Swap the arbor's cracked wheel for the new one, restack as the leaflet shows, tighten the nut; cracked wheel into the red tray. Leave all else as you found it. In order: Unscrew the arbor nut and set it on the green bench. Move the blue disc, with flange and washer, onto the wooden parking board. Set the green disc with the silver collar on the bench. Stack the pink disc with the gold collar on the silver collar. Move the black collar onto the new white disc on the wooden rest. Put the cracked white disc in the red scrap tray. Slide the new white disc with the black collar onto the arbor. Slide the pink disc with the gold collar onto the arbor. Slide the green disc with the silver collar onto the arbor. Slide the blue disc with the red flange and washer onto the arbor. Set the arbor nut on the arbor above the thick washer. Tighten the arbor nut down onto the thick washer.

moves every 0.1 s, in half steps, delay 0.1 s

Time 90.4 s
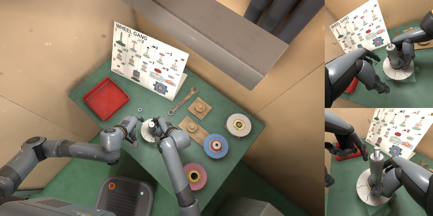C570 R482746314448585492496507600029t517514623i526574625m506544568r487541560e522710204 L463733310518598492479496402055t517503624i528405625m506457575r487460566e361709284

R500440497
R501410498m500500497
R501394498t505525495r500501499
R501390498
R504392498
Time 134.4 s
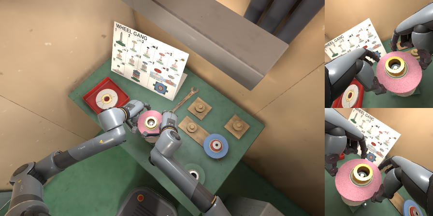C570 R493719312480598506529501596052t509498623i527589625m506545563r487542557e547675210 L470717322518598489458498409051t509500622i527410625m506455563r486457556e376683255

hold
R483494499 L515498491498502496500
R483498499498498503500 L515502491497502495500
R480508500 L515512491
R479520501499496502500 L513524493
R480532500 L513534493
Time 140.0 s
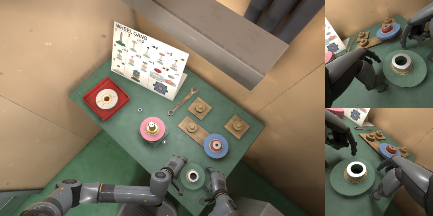C570 R547761254478597505528502596047t517503624i527589625m506544574r487540567e570673150 L514760267519597488457497410048t517498624i527410625m506456575r487460567e404701241

R490506503 L510506497
R483504505 L515502494
R477504507 L519502492
R474508507 L523504490
R474510507t501502500i500499500 L525504491i500501500
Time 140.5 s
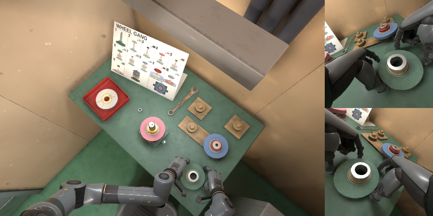C570 R543763255479598504528502596049t514501623i527590625m506544575r487540567e568676152 L518762266519597488457497410049t515499623i528410625m506456575r487460567e408702240

R478516505t504509501i500501500 L522510492t505493501i499506500m500500499r500500499
R483520502502500504500t506504501 L513514493t509488502i499510501m500500497r500500497
R486520499503500510500t508508502i500495500m500500499r500500499 L511514493495500493500t507485502i499512501
R488516499504500514500t509512502i499489500m500500497r500500497 L509510492493500489500m500500497r500500497
R491508498506502515500t509514502i499487500 L509504492491500488500m500500497r500500497e488500503
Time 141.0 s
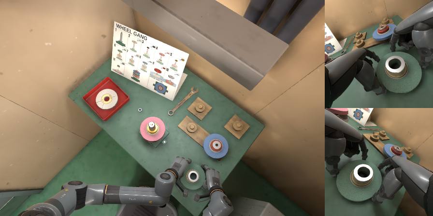C570 R542763256476597503527503596053t508499622i528592625m506544574r487540566e568676154 L519762266521597487457498410052t510502622i528410625m506456572r487460564e410702240

R491500498506502515500m500500497r500500497 L511494493491502488500m500500497r500500497
R488492499m500500497r500500497 L511488493
R487486500m500500497r500500497 L509482492m500500497r500500497
R485486503505500504500 L508482493
Rm500500497r500500497
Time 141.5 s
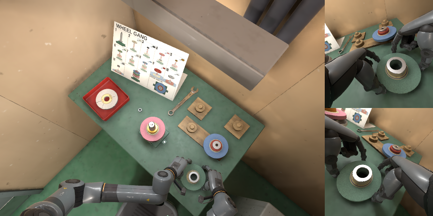C570 R542762255470595505527504596052t509499622i528591625m506544569r487540561e569675152 L520760265526595483456496410051t509501623i527410625m506456568r487460560e407702241

Li499511500m500500497r500499498
hold
R486490504m500500497r500501498 L509490495
R486466504e510484500 L509466495m500499498r500499499
R485440506e521468499 L508440493
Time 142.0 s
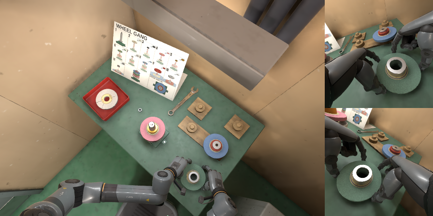C570 R542761255470595505528504596052t509499622i528591625m506544565r487541558e569674152 L519759265526595483456496410051t509501622i527410625m506456565r487459558e407702241

R481422511m500501499r500501499e524462501 L503422500
R475414516e523462506 L498414506
R465414528e519470518 L489414517
R455422541 L479422530497500498500
R445432551 L468434541
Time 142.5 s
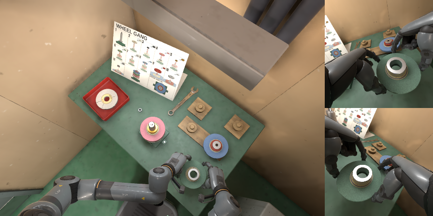C570 R539742259470595505528503596053t508498622i528591625m506545564r487542557e575665152 L516740269526595483456496410052t509501622i527410625m506455563r487458557e403700245

R437440557 L460444547
R435446560500500503500 L458450551
R433448562 L458450551
R433450562 L458452551e463472527
R435450560 L458452551t510486502r500499499e465470528
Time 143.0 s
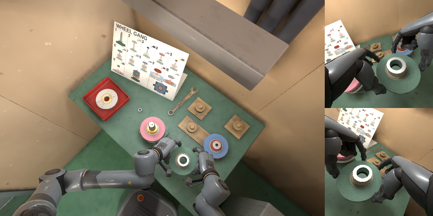C570 R526729274470595505528504596053t508498622i528591625m506545564r487542557e575667166 L503727284527595483457496410052t508501622i527410625m506455563r487458557e393695250

R435450560e484504579 L459452552497500498500e466470524
R432450561500500503500 L458452551
R432448561 L458452551
R433448559 L458452551
R433448559 L459452552
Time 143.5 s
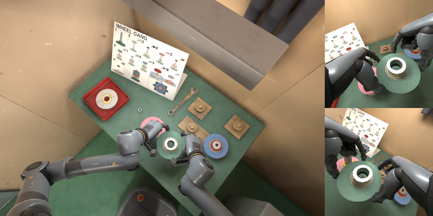C570 R513717290470595504528504596053t507498622i528591625m506545564r487542557e571668185 L490716299526595482457495410052t508501622i527410625m506455563r486457556e383686256

R433450559500498503500 L459452552
R431450558 L458452551
R433452556e460482573 L459456549
R439462549e462482564 L467466542
R447478542 L473480535
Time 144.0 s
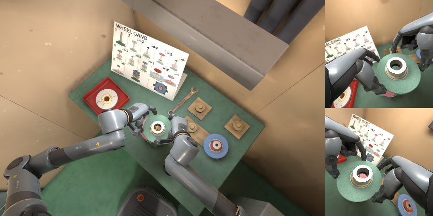C570 R500707305470595504528505596053t507498622i528591625m506545564r487542557e562665204 L476705315527595482457495410052t508501622i527410625m506455563r486457556e374677260

R454498533 L480500525498500499500
R460514525 L488518519
R468528518 L496530512
R474536510 L502538504
R480536502 L508540496
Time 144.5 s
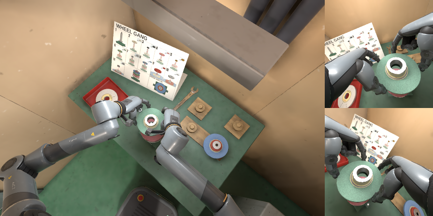C570 R493711313470595504528505596053t507498622i528591625m506545564r487542557e554666212 L470709322526595481457494410052t508501622i527411625m506455563r486457556e372675260

R483530499 L511534493t511485502
R483518499 L512520491
R483506499 L511506493
hold
hold
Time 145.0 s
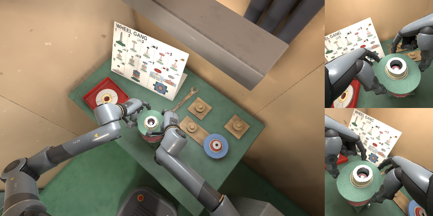C570 R493718313470595504528505596053t507498622i528591625m506545564r487542557e552669212 L470716322526595481457494410052t508501622i527411625m506455563r486457556e372677258

L511496493
hold
R484492500500500503500 L512496491498500496500
R483492499497500500500 L510500490495500493500
R484494498495498496500 L510504490495500491500
R483506499 L510514490
R483522499e489502507 L511526493498500496500
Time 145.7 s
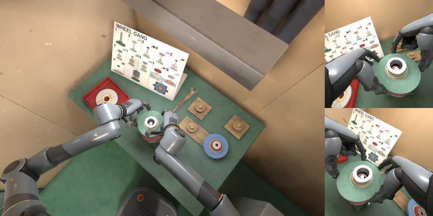C570 R493718312472596502528506596053t507498622i528591625m506545564r487542557e551668212 L470717322529594479457493410052t509501622i527411625m506455563r486457556e372678257

R483536499 L511538493
R484546500 L512546491
R483544499 L511544493
R483534499 L511538493
R483528499 L512530491
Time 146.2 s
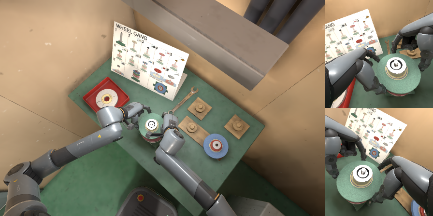C570 R493729312472596501528507596053t507499622i528591625m506545564r487542557e549671212 L470728322529593479457493410052t509501623i527411625m506455563r486457556e373681254

R486520499t509514502i499489501r500501500 L511522493t509489502i499508500
R497508495t508511502i499492501m500500502r500500502 L500510497t503496501i500503500
R507498491t508505502i500498501m500500506r500499505 L488500503t500501500i500499500
R516498490t507500501i500502500m500499510r500498509 L478500505t499502500i500498500
R520498490t506498501i500503500r500498507 L477498507
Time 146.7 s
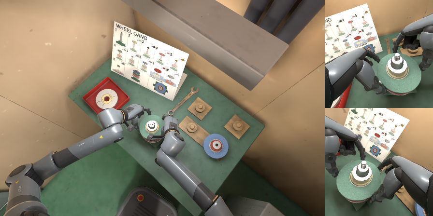C570 R494734312472596502527506596051t511501623i528591625m506545566r487542559e548674210 L469734322530593478456493410051t510500623i527411625m506455563r486457556e374682253

R515498494t504496500m500500505r500499505 L485498506t502501500i500497500m500501504r500502504
Rt502498500m500500502 Lt505499501i500497500m500500506r500503506
Lt506499501m500499507r500502507
Lt505499501m500500506r500501506
R500500500 Lm500501505r500500505
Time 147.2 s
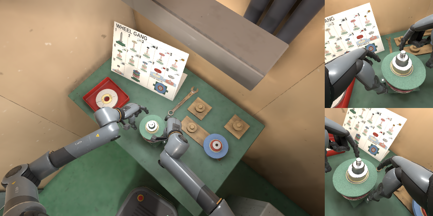C570 R497734310471596502528507596054t517498624i528594625m506544575r487540567e551674209 L465734324530593478457493410055t513502623i528407625m506455569r487460562e372681253

Lm500501504
R511500496e508494499 L501484498t501500500
R530502491501502498500e520492490 L501456498
R552504485501504498500 L507430498e485474519
R566508481501504498500 L514412496500502500500
